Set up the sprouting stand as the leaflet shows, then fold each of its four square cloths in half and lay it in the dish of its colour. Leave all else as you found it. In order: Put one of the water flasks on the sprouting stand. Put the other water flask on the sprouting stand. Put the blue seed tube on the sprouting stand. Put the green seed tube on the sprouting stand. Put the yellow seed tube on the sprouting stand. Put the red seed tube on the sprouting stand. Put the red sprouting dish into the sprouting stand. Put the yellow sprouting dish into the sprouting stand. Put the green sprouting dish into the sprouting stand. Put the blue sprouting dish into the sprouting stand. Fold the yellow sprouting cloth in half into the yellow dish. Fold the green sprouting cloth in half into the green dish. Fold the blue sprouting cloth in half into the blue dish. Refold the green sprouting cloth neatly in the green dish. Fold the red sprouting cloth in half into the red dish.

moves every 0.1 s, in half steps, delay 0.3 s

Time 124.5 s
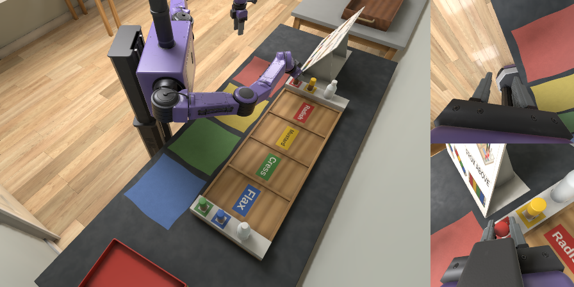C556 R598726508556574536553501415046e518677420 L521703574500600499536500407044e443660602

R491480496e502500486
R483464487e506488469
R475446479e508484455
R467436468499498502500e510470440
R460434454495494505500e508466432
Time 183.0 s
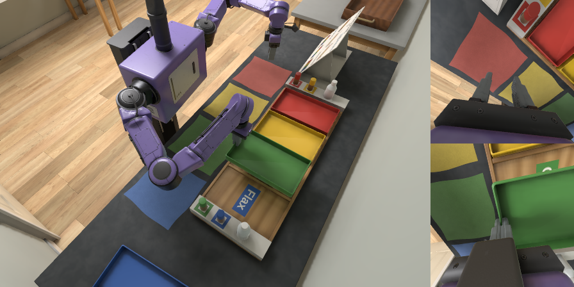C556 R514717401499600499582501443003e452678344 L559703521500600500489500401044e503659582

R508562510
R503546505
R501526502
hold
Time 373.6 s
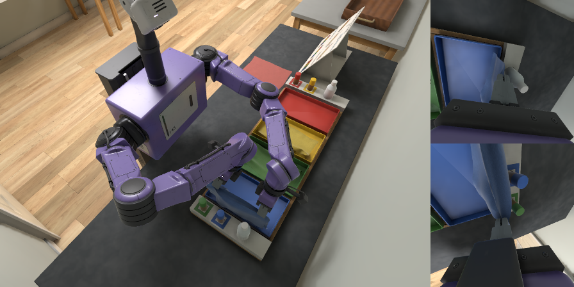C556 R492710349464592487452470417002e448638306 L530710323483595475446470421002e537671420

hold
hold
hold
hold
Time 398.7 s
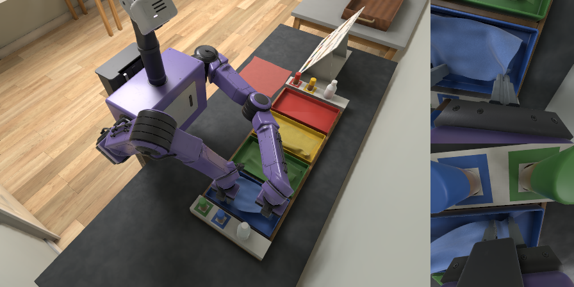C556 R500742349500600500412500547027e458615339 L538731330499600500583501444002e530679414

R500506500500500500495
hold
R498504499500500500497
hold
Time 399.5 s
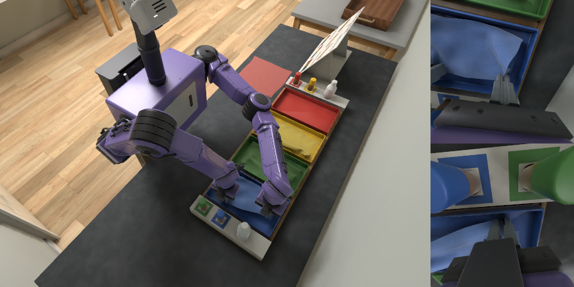C556 R500742349500600500412500547013e458615339 L538731330499600500583501444002e530679414

R498504499499500502500
R498506501
hold
R498506501499500502495
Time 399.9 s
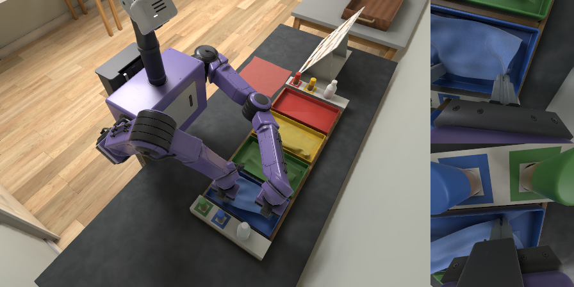C556 R500742349501600500412501547004e458615338 L537731331499600500583501444002e530679414

hold
R496506501
hold
hold
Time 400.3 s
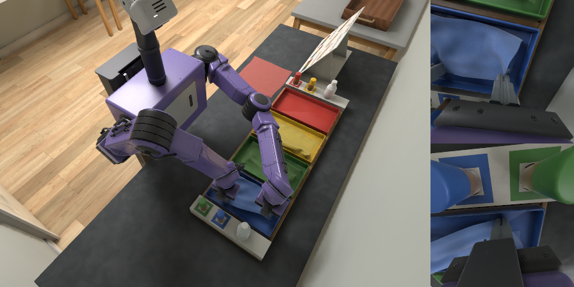C556 R500742349501600500412501547002e458615339 L537731331499600500583501444002e530679414

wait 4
R498502501
R497496503 L504498499
R498490506501502502500 L504496501
R499482510 L504494501
R501476513501504502500 L503492503
R500472515
R503470513502504501500 L501492502501502496500
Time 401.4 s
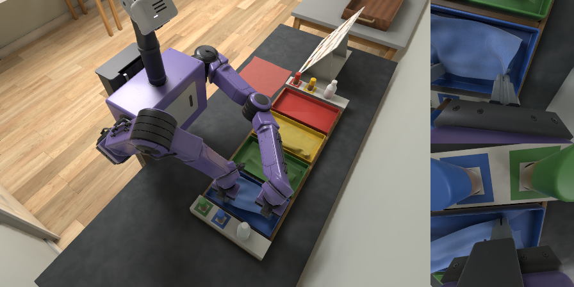C556 R501742349500600500412501548002e458615339 L538731330498600500583501444002e530679414

R503470513502504501500
R503472511 L501492502
R504474509499504502500
R502480507
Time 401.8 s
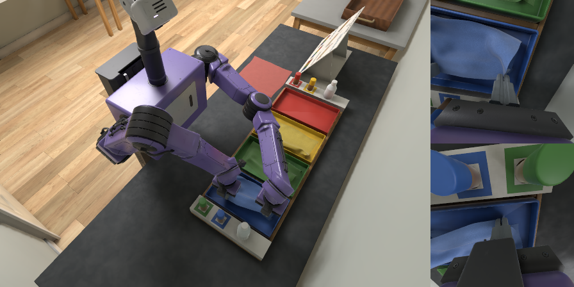C556 R501737351500600500413500549002e456613340 L538730331499600500583501444002e530679414

R503486505 L500498500
L500498500
hold
hold
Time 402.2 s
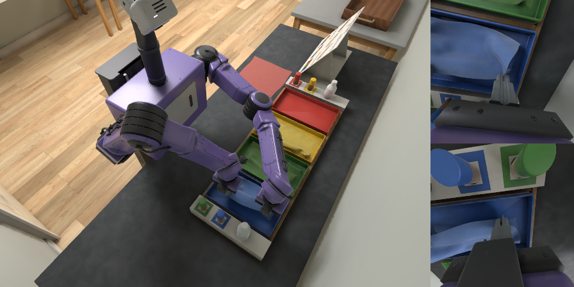C556 R502733353499600500414499551002e453611341 L538729331500600500582500443002e531678415

hold
R503494505 L503494505
R504486509500502500500 L504488509
R506476516 L507480514498500499500
R509470521500504500500e487490503 L507472519
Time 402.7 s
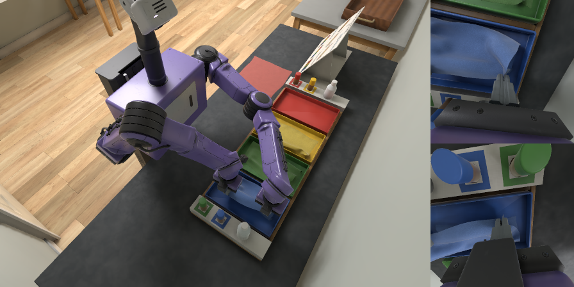C556 R502732353499600500414499552002e453610341 L538729331500600500582500443002e531678415

R512464524e486488505 L508466523
R514460526501504498500e486488507 L510462525
R516458527501504498500 L512460526
R513458528 L512460526
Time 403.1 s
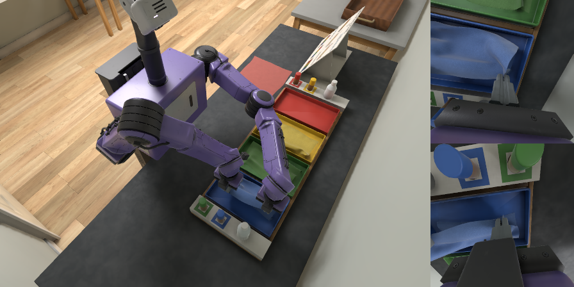C556 R503729355499600500415499553002e452609342 L539726333501600500582499443002e533677417

R514456526500504500500 L510458523
R512456526500504500500 L510458523
R512454524500504500500 L509456521
R511454522 L509456519
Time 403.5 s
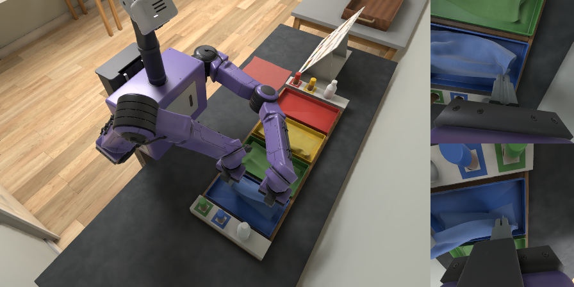C556 R505723359500600500416500554002e449607343 L540720337501600499582499443002e537674421

R511452522 L508454517
R509452519 L509454515
R508452517e481490501 L507454514
R508450517e482492499 L507454514
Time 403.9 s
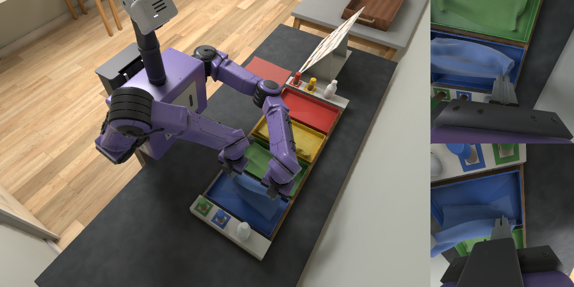C556 R507715363500600500417500556002e447604346 L542713340501600499582499443002e540671424

R507450514 L507454514
R506450516 L507454514
R507450514 L507454514
R509450515 L507452512
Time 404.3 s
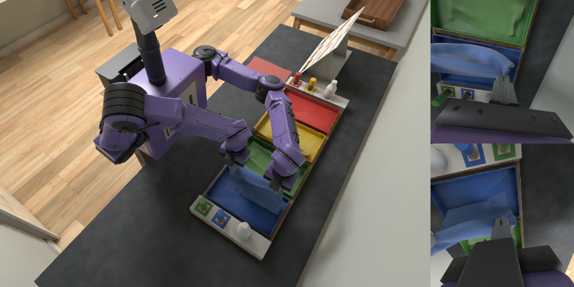C556 R508707366500600500417500556002e444602347 L543706343500600499582499443002e541667426

R507450512 L507452512
R507450512 L508452510
R505450512e485494502 L506452510
R507448512e487494501 L506452510
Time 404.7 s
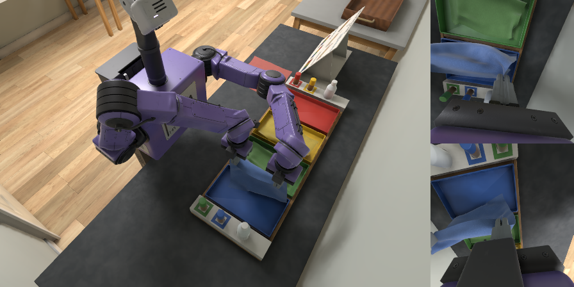C556 R510699368500600500417500556002e441601348 L544698345500600499582499443002e542662427

R508448510e487496501 L506452510
R506450510e489494503 L506454510
R506454510 L506458508
R504460509 L504462507
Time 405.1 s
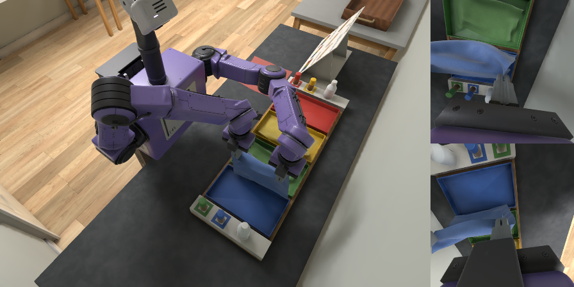C556 R511691370500600500417500556002e438600348 L546690347500600500582499443002e542657428

R505468505 L503470505
R503478505 L501478504
L501488502
R502494501
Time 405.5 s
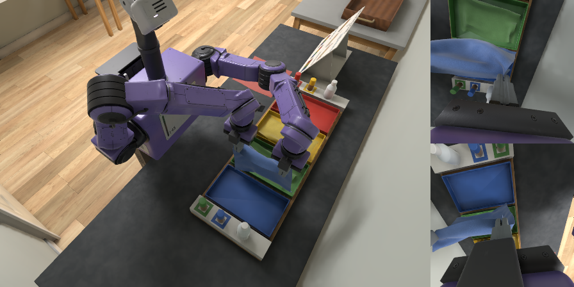C556 R512683372500600500417500556002e436599349 L547683348500600499582499443002e542653429

hold
hold
hold
hold
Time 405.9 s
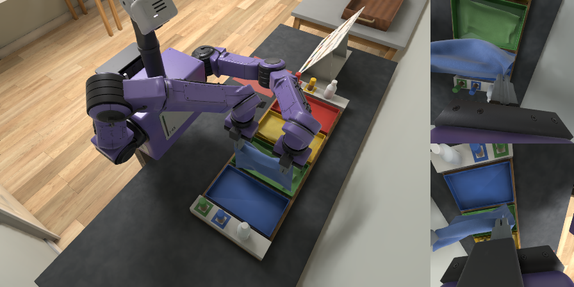C556 R512680372500600500417500556002e436599350 L547680349500600500582499443002e542651429

hold
hold
hold
hold
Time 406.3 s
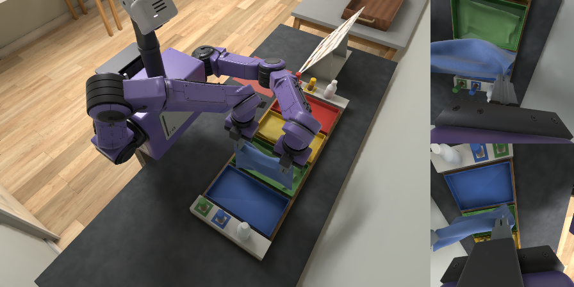C556 R512680372500600500417500556002e436599350 L547680349500600500582499443002e542651429

hold
hold
hold
hold
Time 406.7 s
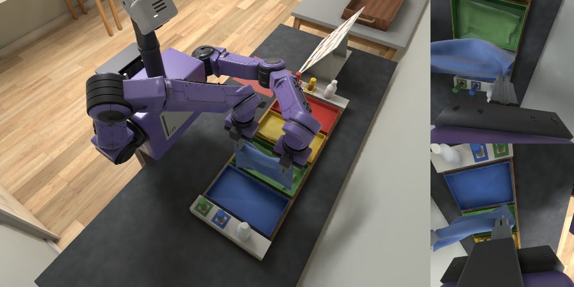C556 R512680372500600500417500556002e436599350 L547681349500600500582499443002e542651429

R497500495498500501500 L497500495498500501500
R492500490495500503500 L493502488495500503500
R487500480493502504500 L487502480492500506500
R484500475490502506500 L482504475492500506500
R482500468490502508500 L479504470490500508500
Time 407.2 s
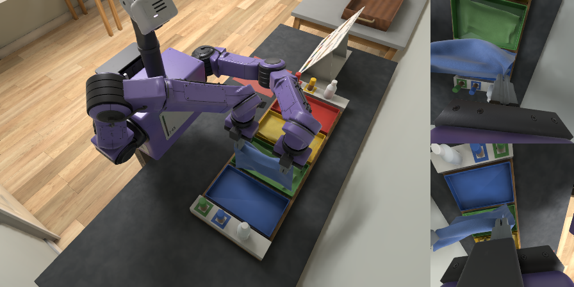C556 R512680372500600500417500556002e436599350 L547681348500600499582499443002e542651429

R478500465487500509500 L478506467487500509500
R477500463487500509500e493498502 L477506463487500509500
R477500463485500509500e493498502 L477506463487500509500
R476500465485500509500 L477506463487500509500
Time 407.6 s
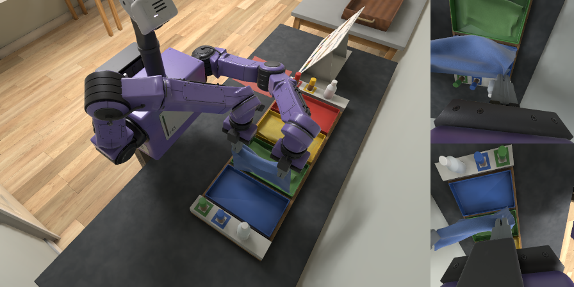C556 R509680368497600495418500557002e435598351 L544681344496600494582500443002e541653427

R477500463485500510500 L477504463485498509500
R477500463487500511500 L476506465485498509500
R479502463487500511500 L476506465485500509500
R478502465487500509500 L476508465487500509500
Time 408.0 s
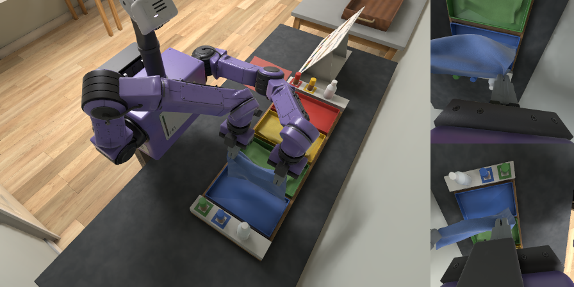C556 R506681362492599487418500557002e434598351 L540682338491599487582500443002e540656424

R478504465488500507500 L476510465490500508500
R476504465490500506500e490498497 L476510467490500508500
R476506467490500506500e491498494 L476512467490500506500
R476506467492500506500 L478512467490500506500
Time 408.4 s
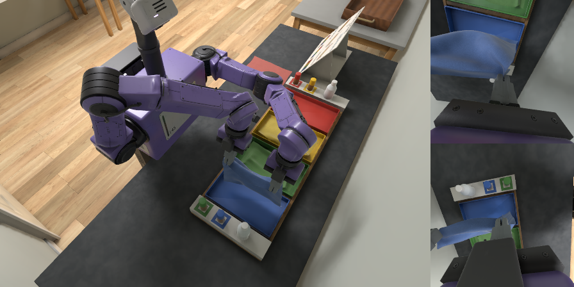C556 R502681356486597480417500556002e433597353 L536683332487597480583500444002e538660422

R478506467492500506500 L478512467492500506500
R478508467492500506500 L478512467492500506500
R478508467490500506500 L478512467492500506500
R479506470491500504500 L479510470493500504500
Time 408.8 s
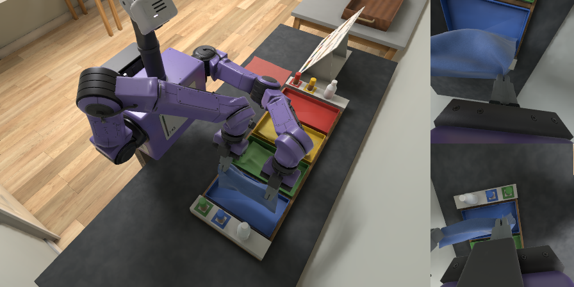C556 R498682351483595475417500556002e431597352 L533685327483595475583500444002e536663419

R480506474493500504500 L480510474493500504500
R487504480495500503500 L485506479
R490502485497500503500 L490504485495500503500
hold
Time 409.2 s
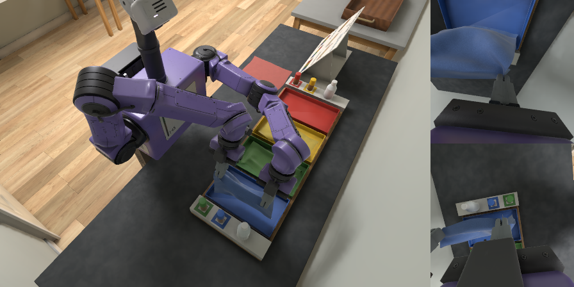C556 R495683345480594471417500556002e430596352 L529687322480594471583500444002e534665416

hold
L498500499
hold
hold
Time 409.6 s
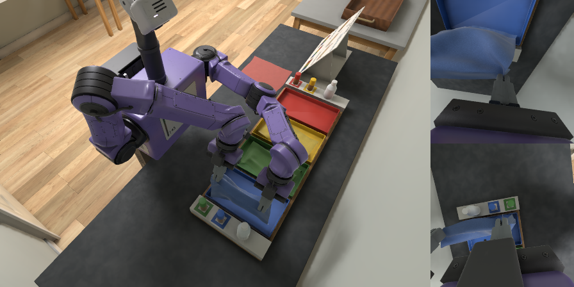C556 R493683343479593469417500556002e429596352 L528688319479593469583500444002e532666415

hold
hold
hold
hold
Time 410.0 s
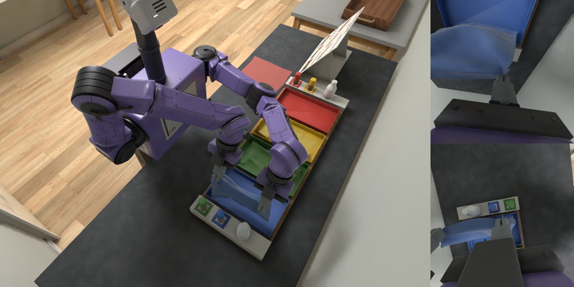C556 R493683343479593469417500556002e429596352 L527688319479593469583500444002e532666415

hold
hold
hold
R498504499498500499500 L499504498
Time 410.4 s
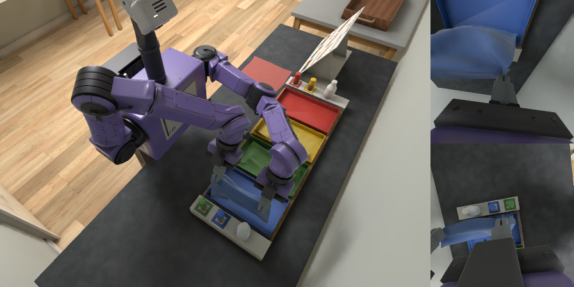C556 R493683343479593469417500556002e429596352 L527688319479593469583500444002e532666415

R499508498498500501500 L497506495
R497512497 L496510493498500501500
R497516495495500503500e509504496 L492514490
R495518495e511504499 L492516490496500501500
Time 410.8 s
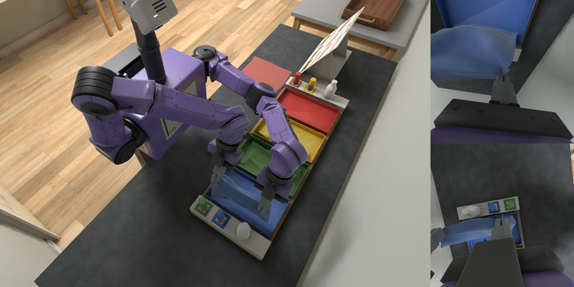C556 R493684343479593469417500556002e429596352 L527688319479593469583500444002e532666415

R496522493495500503500e513504499 L491518487496500501500
R495522495e512504501 L492520490
R497524497e513504499 L494524492498500501500
R501522502e511504499 L497524497
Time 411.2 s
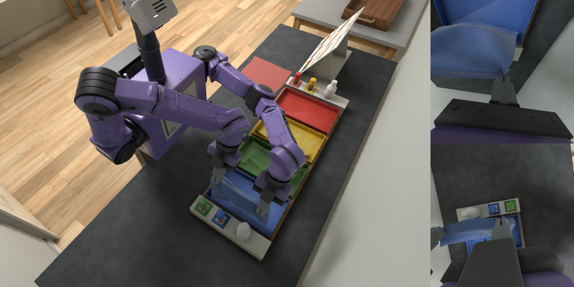C556 R493686342478592467417500556002e431597352 L526690318478592468583500444002e532668414

R504522507501502498500 L500524500
R509516513502500499500 L506520508501500498500
R510512517503500497500 L510516515502500499500
R513510520 L513512520503500497500
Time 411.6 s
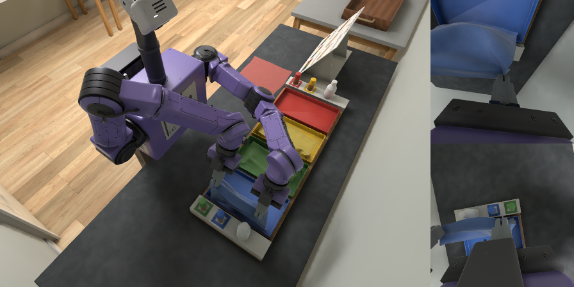C556 R492690342477591466417500556002e433597352 L525694316477591466583500444002e531670414

R513510520503500497500 L515510523505500497500
R513510520 L513510520
R512512518502500499500 L513512520
R512514518 L512514518
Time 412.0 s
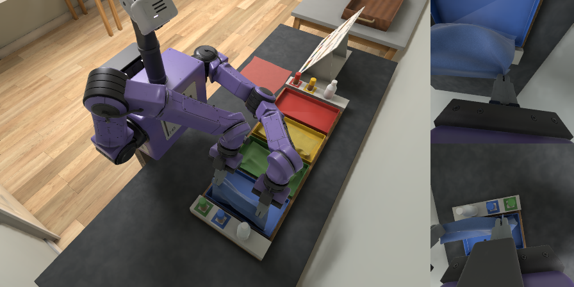C556 R494692344478592467418500557002e435598353 L527697319479592467583499444002e533672416

R510516515 L512516518
R510516517 L512516518
R510516515 L512516518
R510516515502500499500e517506498 L512516518
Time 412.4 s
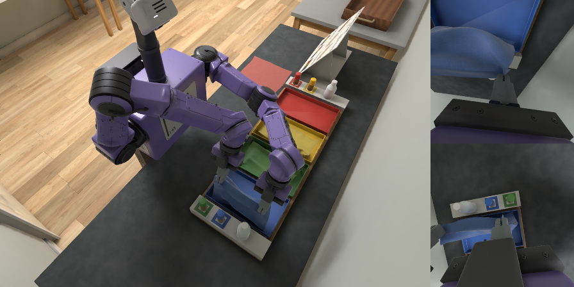C556 R496694347479592468417500557002e437598354 L529699322479593469583499444002e535674418

R510516515e518506496 L510516517502500499500
R510516515e516506496 L510518517
R510518515502500499500 L510518515
R509518515 L510518515502500499500
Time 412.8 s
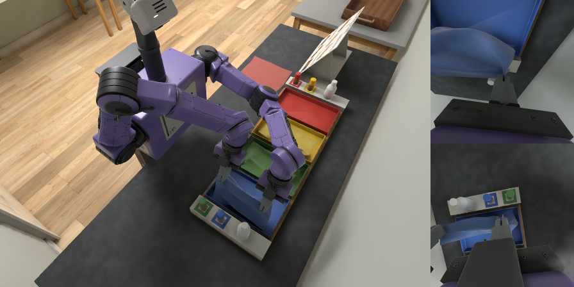C556 R498697349479593469417500556002e440599355 L531701325479593469583499444002e537676421

R509518515503500497500 L512518516504500499500
R509516513 L509518515
R507514512 L507516512502500499500
R506510510502500499500 L506512510
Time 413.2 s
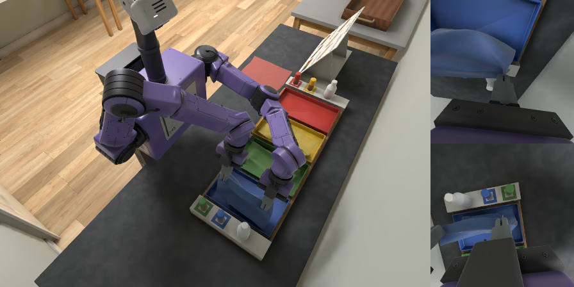C556 R499700352479593470417500556002e443600355 L533704327480593470583499444002e539678423

R504508507 L504508507501500498500
L503504505
hold
hold
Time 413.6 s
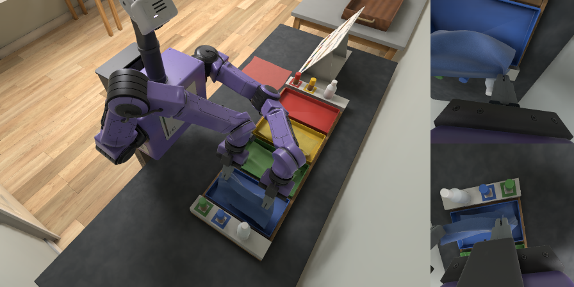C556 R501702354480594471417500556002e445601356 L534707329481594471583500444002e540679425

hold
hold
hold
hold
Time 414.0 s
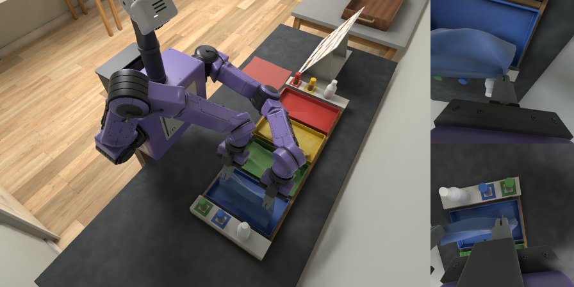C556 R501703354481594471417500556002e445601356 L534707329481594471583500444002e540679426

hold
R501504502 L501502502
R505506505502500499500 L503506505502500499500
R508512510 L508510510
R509516513505500497500 L509514513505500497500
R510520515505500497500 L510516515505500497500
R512522518505500495500 L510518517505502497500e502512507
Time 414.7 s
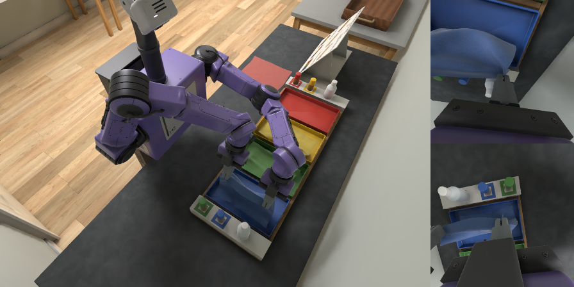C556 R501703354481594472417500556002e446602356 L534708330481594472583500444002e540679426

R512522518505500495500 L512518518505502497500
R511522520505500495500 L512520518505500497500
R512522518505500495500 L512520518507500498500
R512522518505500495500 L512520518507500496500
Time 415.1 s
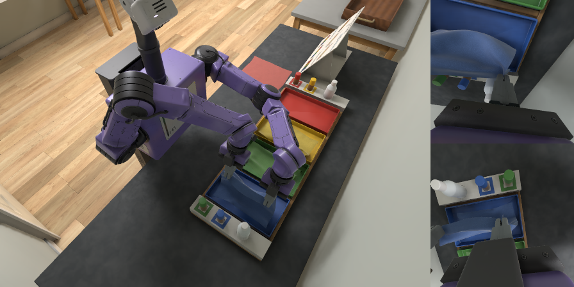C556 R503706357482595474417500556002e448603356 L536710332483595474583500444002e541680427

R512522518505500497500e518510494 L512520518
R512522518505500497500 L512520518505500495500
R514522518505500497500 L512520518505500497500
R513524520505500495500 L512520518505500497500
